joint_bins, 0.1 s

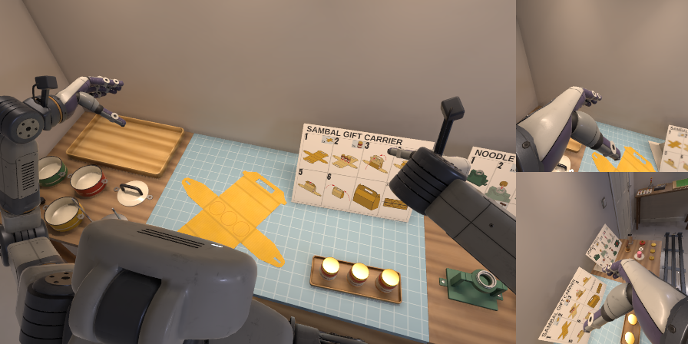R joints 12 129 16 132 87 -73 158, 457 -346 1348, 75 21 -63, 10 -97 -21, 96, tips 15 -12 123, 21 106 124, 4 106 125, -13 107 122, -28 104 102. L joints 37 51 14 121 65 -89 65, 522 334 1315, 44 -63 -64, -88 -44 -17, 96, tips 15 12 123, 21 -106 124, 4 -106 125, -13 -107 122, -28 -104 102. Torso joints 782. Base. Camera -2 -116 1836, 59 12 -80, 20 -98 0

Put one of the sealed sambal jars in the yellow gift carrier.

129 128 128 128 128 128 128 255 128 128 128 128 128 128 128 128 128 128 128 128 128 128 128 128 128 129 129 128 128 128 255 128 128 128 128 128 128 128 128 128 128 128 128 128 128 128 128 129 148 131
